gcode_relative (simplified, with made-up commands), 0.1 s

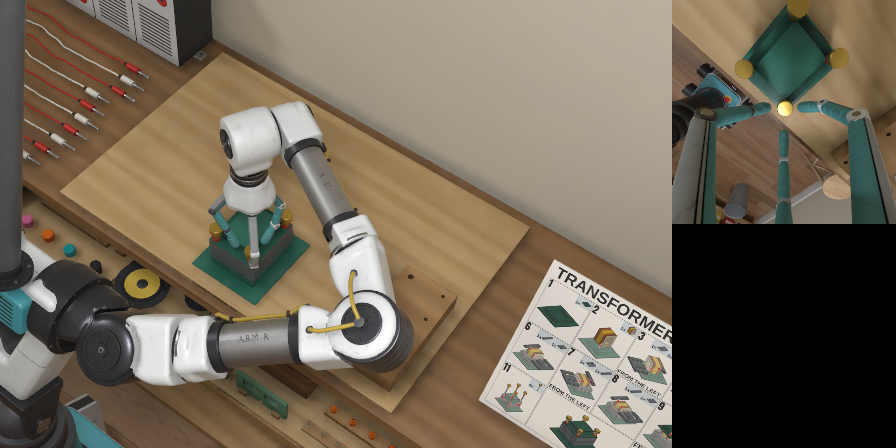R 416 -190 940, 1 0 -100, 28 -96 0, 44, tips 0 -28 199, 25 14 199, -25 14 199. Base. Camera -334 -824 2343, 51 31 -80, 60 -80 6

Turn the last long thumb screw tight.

G91 G1 X-0.7 Y0.2 Z-0.7 A0.1 B-0.4 C2.8 S44.1
